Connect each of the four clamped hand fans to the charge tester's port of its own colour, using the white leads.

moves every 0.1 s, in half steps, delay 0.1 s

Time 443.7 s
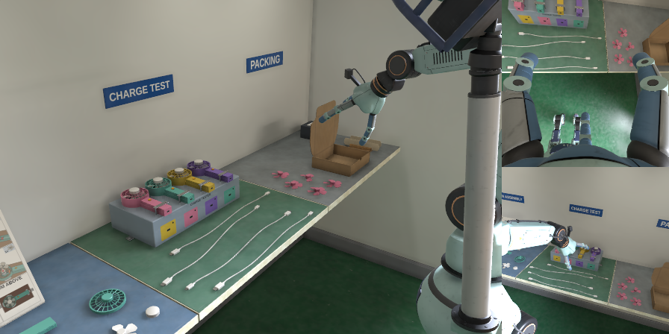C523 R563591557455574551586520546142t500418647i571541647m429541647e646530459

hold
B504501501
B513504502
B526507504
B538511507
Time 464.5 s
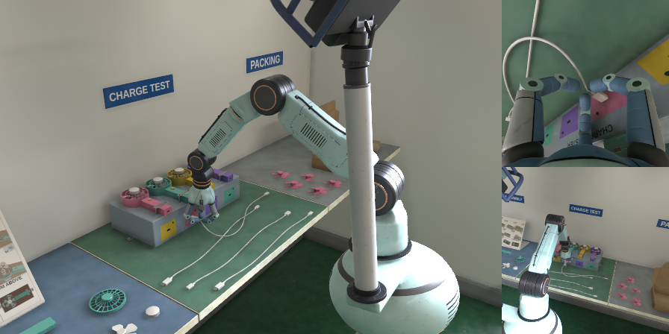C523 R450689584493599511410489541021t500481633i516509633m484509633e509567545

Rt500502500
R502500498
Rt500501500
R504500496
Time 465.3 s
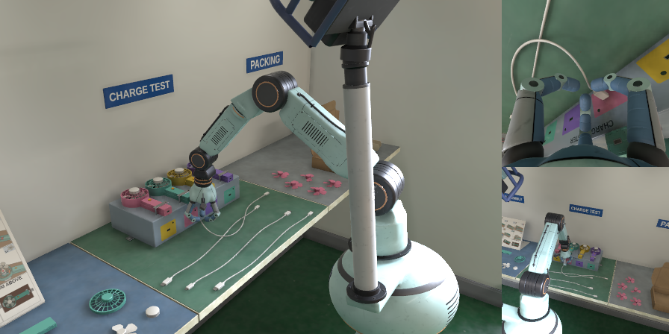C523 R452684581492599511409488539019t500483633i515509633m485509633e512562542

R513458438496452496500
R503468428498442496500
R495478426498438496500
R485488424498438494500
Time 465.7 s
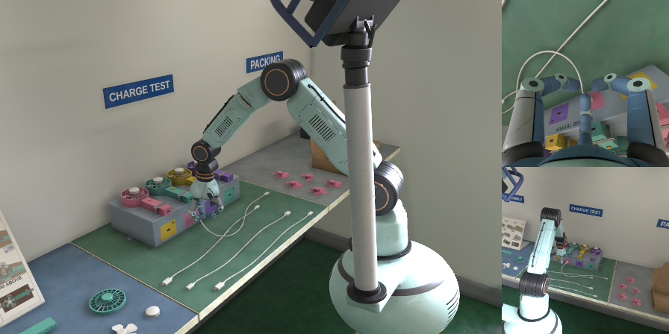C523 R453677566491599506400491500019t500483633i515509633m485509633e516554536

R477496424498440494500
R471500425500440496500
R468500423500438496500
R469500425500440496500
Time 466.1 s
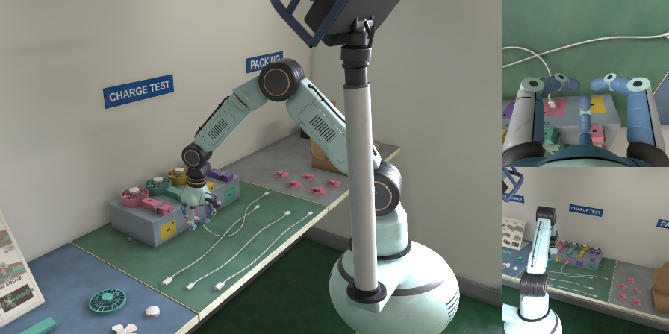C523 R446676548493600502414495450019t500483633i515509633m485509633e513555529

R469502425500440496500
R471502425500440494500
R469500425498438494500
R469500425498438496500
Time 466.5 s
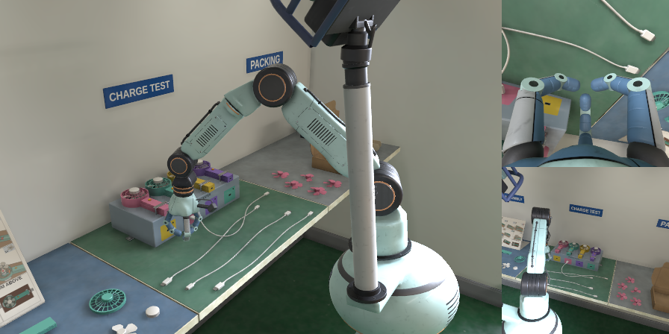C523 R440676531497600499445498417019t500483633i515509633m485509633e508557522

R469502427500442496500
R467508431500448496500
R467514441500456498500
R473514457500468500500
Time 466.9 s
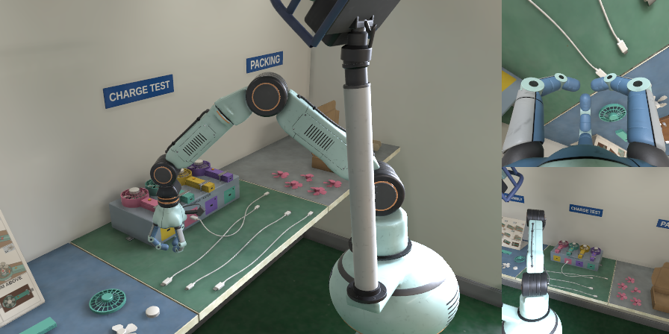C523 R434678519500600499475499403019t500483633i515509633m485509633e502562516

R481510472500480500500
R492506486
R496504496500498500500
hold
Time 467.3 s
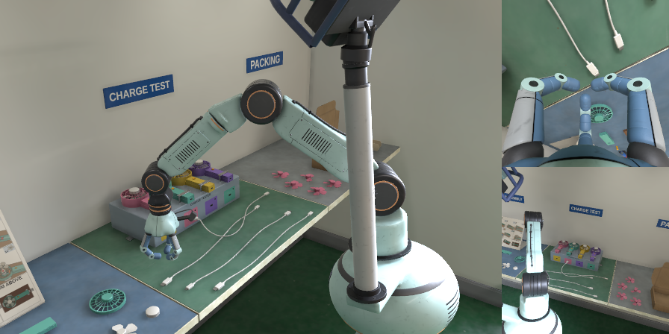C523 R431679515501600499485499401019t500483633i515509633m485509633e500565514

hold
hold
R506524506500504500500
R512550512500508502500
R516562516502508502500
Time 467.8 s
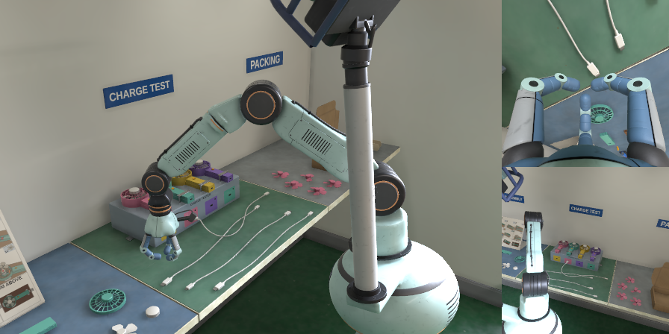C523 R432683516500600499483499402019t500483633i515509633m485509633e499566515

R516564514502508500500
R510554508500506500500
R502542502
R500526500
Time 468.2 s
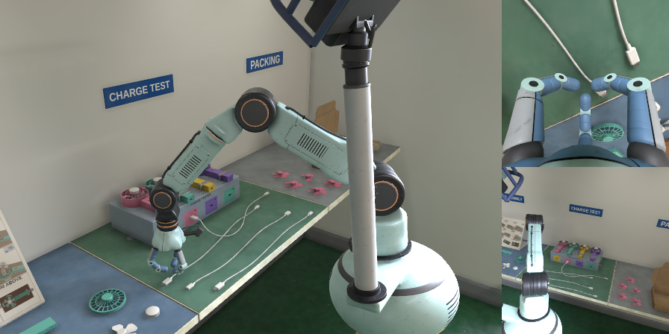C523 R434695518500600500478500402019t500483633i515509633m485509633e496572516

R500516498
R498510498
R498508500
R500504500
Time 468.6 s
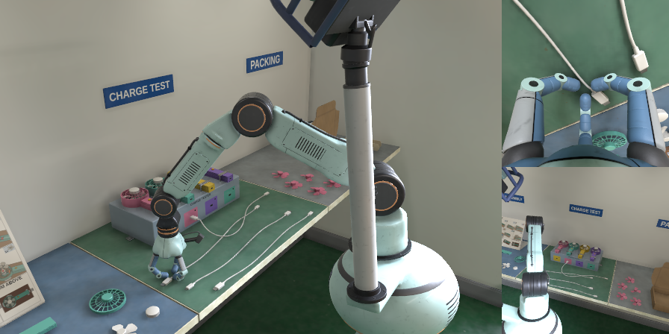C523 R434699518500600500478500402019t500483633i515509633m485509633e494574516

hold
hold
R500502500t500505500i496497500m504497500
hold
Ri496497500m504497500
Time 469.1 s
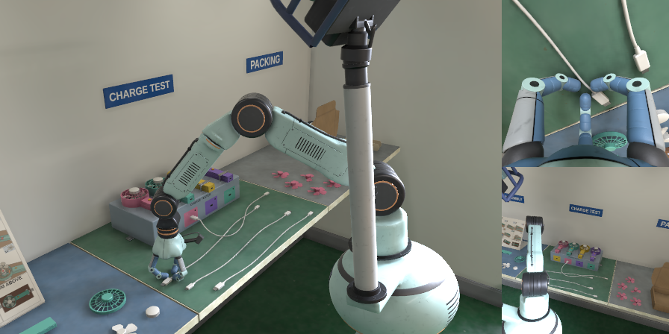C523 R434699518500600500478500402011t500487632i512507632m488507633e495574516

Rt500504500i496498500m505498500
Rt500504500i496498500m504498500
Rt500504500i496498500m504498500
Rt500505500i496497500m504498500
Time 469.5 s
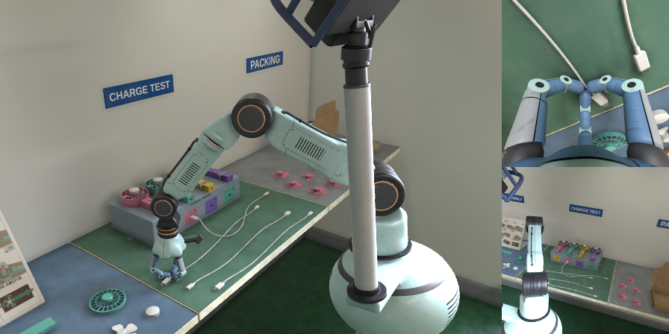C523 R434699518500600500478500402004t500490633i509506633m492505633e495574516

Rt500505500i496497500m504498500
Rt500505500i495497500m505497500
Rt500500499i499499499m506497499
R500504500
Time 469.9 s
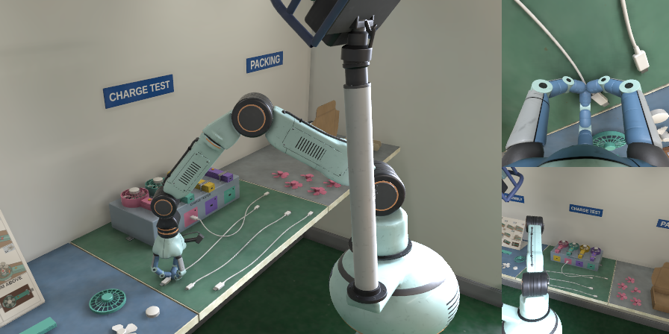C523 R434698518500600500478500402001t500492634i508505634m493504635e495573516

R500504500t500510493i488492490m512493490
R502502500t500518486i478488479m520489479
Rt500523481i472485469m526486469
hold
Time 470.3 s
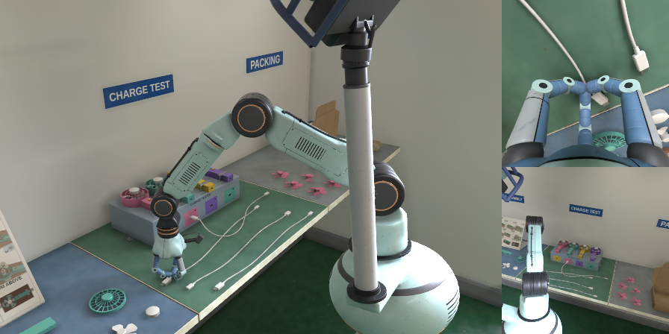C523 R434699518500600500478500402000t500494632i507504633m495503633e495573516

Ri474485471m525485470
Rt500517485i477486476m522486476
R500502500t500514489i481488482m518489482
Rt500510492i485491487m514491487
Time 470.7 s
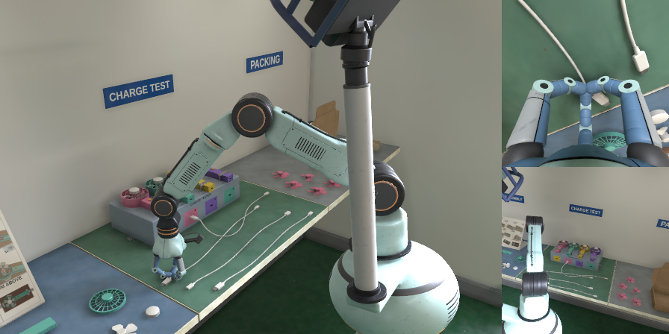C523 R434699518500600500478500402000t500494632i507505633m495503633e495573516

Rt500511492i484490487
Rt500513489i482489483m517490483
Rt500515488i479488480m519488480
Rt500517486i477487477m522487477
Rt500519483i475485473m524486473
Rt500520481i474484470m525485470
hold
R500494500
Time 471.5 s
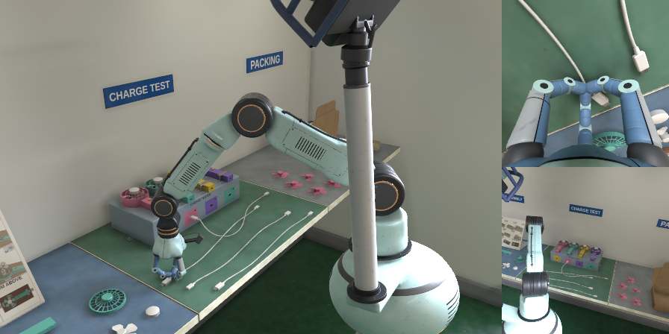C523 R434699517500600500478500402000t500494632i507504633m495503633e495573516

R500480500
R500470502500506500500t500518485i476486475m523487475
R504466506500514500500t500515488i480488481m519489481
R508466512498526502500t500511492i485491487m515491487
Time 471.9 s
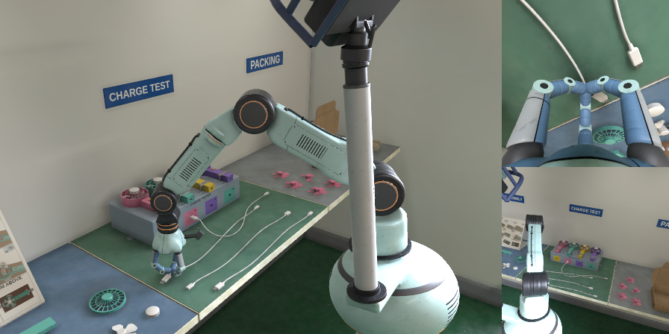C523 R435692518499600500471500404000t500494633i507504633m495503633e497570516

R512466520498540502500t500510493i486491488m514492488
R517470530496550502500
R521482538496556504500
R521492546498558506500t500512491i484491486m515491486
